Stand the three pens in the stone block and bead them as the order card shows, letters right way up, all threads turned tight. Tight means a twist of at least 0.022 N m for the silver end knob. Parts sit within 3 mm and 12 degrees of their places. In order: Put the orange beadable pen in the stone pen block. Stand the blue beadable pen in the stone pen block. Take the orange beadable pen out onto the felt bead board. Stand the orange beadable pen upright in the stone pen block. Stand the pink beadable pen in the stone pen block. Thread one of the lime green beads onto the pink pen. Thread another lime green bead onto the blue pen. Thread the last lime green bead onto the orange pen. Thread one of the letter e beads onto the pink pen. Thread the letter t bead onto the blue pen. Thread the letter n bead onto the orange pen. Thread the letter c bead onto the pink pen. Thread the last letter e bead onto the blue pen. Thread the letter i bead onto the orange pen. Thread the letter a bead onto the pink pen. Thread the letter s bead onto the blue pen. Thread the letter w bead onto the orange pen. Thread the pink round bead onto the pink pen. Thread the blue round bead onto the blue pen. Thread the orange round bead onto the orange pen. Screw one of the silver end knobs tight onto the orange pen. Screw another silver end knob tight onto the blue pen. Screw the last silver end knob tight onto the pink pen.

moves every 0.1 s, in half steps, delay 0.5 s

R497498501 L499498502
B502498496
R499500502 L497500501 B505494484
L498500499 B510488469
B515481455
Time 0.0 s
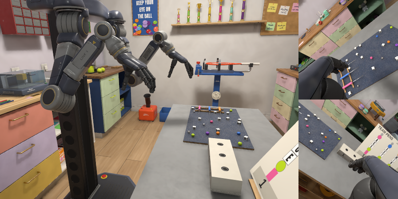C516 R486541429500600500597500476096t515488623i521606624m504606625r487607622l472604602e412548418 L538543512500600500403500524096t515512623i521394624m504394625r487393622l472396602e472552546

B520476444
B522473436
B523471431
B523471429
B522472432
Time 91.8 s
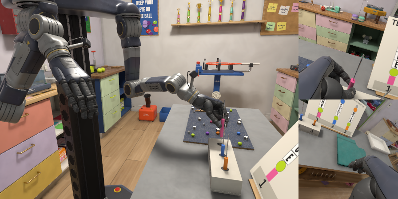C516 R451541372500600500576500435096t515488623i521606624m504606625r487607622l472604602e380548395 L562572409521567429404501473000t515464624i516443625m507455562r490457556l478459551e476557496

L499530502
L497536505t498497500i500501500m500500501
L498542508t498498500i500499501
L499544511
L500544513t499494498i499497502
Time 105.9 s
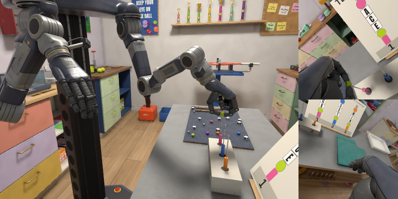C516 R451541372500600500576500435096t515488623i521606624m504606625r487607622l472604602e380548396 L562564409500600500403500524003t518467606i518442608m506456568r490459561l478460555e496547474

L502528496
L501534498
L500538500
L499536502
L499532502
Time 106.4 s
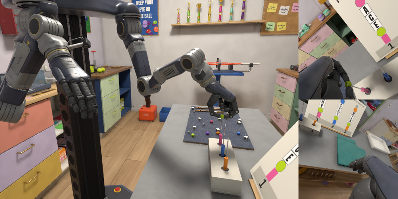C516 R451541372500600500576500435096t515488623i521606624m504606625r487607622l472604602e380548396 L562567409500600500403500524003t518467606i518442608m506456568r490459561l478460555e496548475

L499526502
L499520502
L499512502
L499508502
L501504503
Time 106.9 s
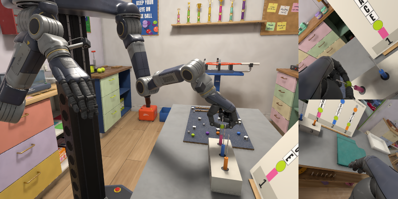C516 R451541372500600500576500435096t515488623i521606624m504606625r487607622l472604602e380548396 L562577408500600500403500524003t518467606i518442608m506456568r490459561l478460555e494549476

hold
L499500502500498500500
hold
hold
hold
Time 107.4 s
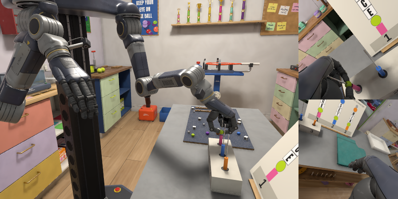C516 R451541372500600500576500435096t515488623i521606624m504606625r487607622l472604602e380548396 L562581408500600500403500524003t518467606i518442608m506456568r490459561l478460555e493550478

Lt499500500i500502499
Lt500500499i500501500
Lt500502500i500499500
Lt501503500i500497500
Lt500504500i499496499
Lt500505501i499493500m500500502r500500501l500500501
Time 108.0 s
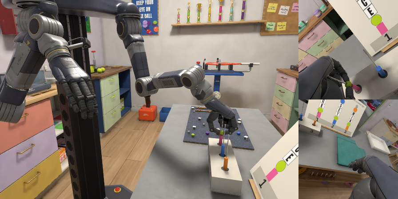C516 R451541372500600500576500435096t515488623i521606624m504606625r487607622l472604602e380548396 L562581408500600500403500523003t518467606i518442608m506456568r490459561l478460555e493550477

Lt499503500r500500502l500501502
Lt500501500m500500504l501501503
Lm500500504r500500502
Lr500500502
Lr500500502l500500501
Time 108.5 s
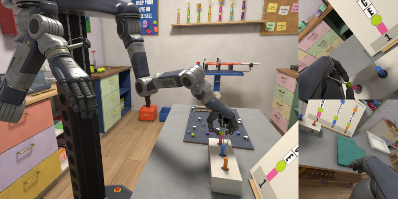C516 R451541372500600500576500435096t515488623i521606624m504606625r487607622l472604602e380548396 L562581408500600500403500523008t518470606i518439608m506456568r490459561l478460555e493550477

Lm500500501r500500502
L498490504l500500501
L498476504
L499456502
L499436502
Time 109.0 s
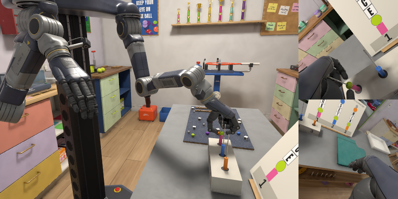C516 R451541372500600500576500435096t515488623i521606624m504606625r487607622l472604602e380548396 L562581408500600500403500523013t518473606i517433608m506456573r490459564l479461559e493550477

L498418504
L497404505
L490414524500502500500
L477446553
L468494574502502501500
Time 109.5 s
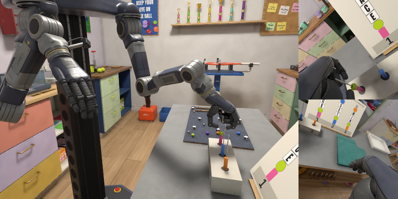C516 R451541372500600500576500435096t515488623i521606624m504606625r487607622l472604602e380548396 L562574408500600500403500523013t518473606i517433608m506457574r490459566l479461560e494549477

L465540579502504501500
L468568574500504500500
L471580568500504500500
L471582564
L473584560500502500500
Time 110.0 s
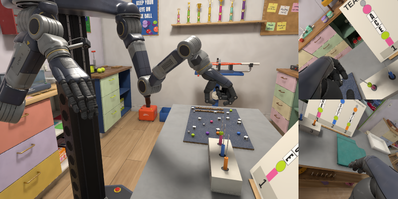C516 R451542372500600500576500435096t515488623i521606624m504606625r487607622l472604602e380548396 L559555416500600500403500524013t518473606i517433608m506457574r490459566l479461560e496547474

L476582555500504500500
L479578548
L482568538500502500500
L487558529
L492544520500502500500
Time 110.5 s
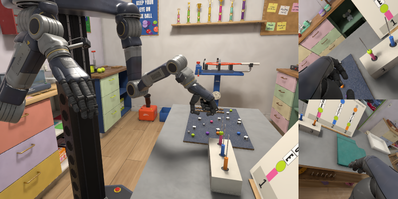C516 R451541372500600500576500435096t515488623i521606624m504606625r487607622l472604602e380548395 L550575435500600500404500527013t518473606i517433608m506457574r490459566l479461560e480556494

L494530512
L496516507
L498508504
hold
L499500502
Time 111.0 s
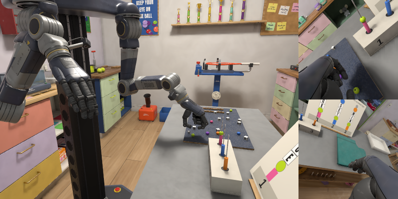C516 R451541372500600500576500435096t515488623i521606624m504606625r487607622l472604602e380548395 L546594445500600500405500530013t518473606i517433608m506457574r490459566l479461560e467557507

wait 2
L499506502
L498514499
L498518499
L499518502
L499516502
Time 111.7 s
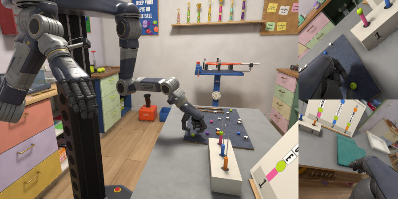C516 R451541372500600500576500435096t515488623i521606624m504606625r487607622l472604602e380548395 L545597446500600500405500530013t518473606i517433608m506457574r490459566l479461560e465556509

L499510502
L499506502
hold
hold
Lt500496500i501505500
